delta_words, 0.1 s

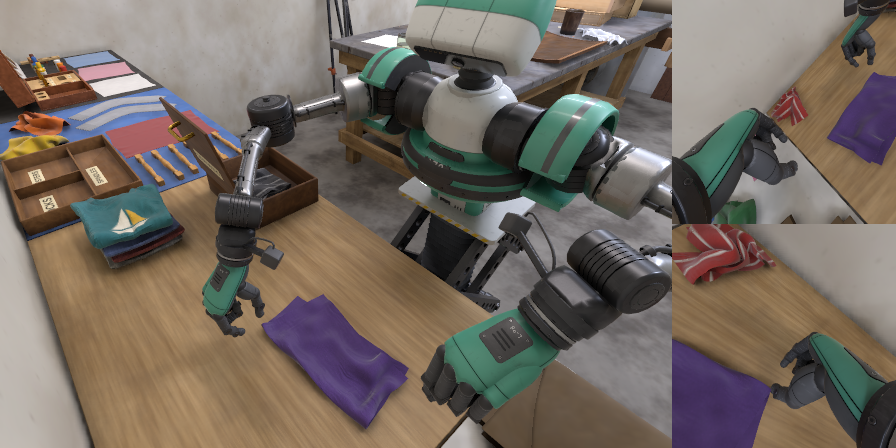R -159 575 427, 29 95 14, -70 31 -65, 17, tips 15 25 124, 15 69 126, 7 44 74, -10 41 66, -22 39 59. L 141 439 230, -8 100 4, 93 6 36, 20, tips 15 -23 125, 15 -71 126, 6 -44 74, -10 -40 66, -21 -39 60. Base. Camera 641, 0 63 78, 100 0 0

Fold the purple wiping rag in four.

R left 6 up 19 away 6 tipnear 3 ccw 1 tipleft 3 open 3t500498500i500502500m500500500r500500500l500500500 L right 0t500500500i500500500m500500500r500500499l500500500 B500500500
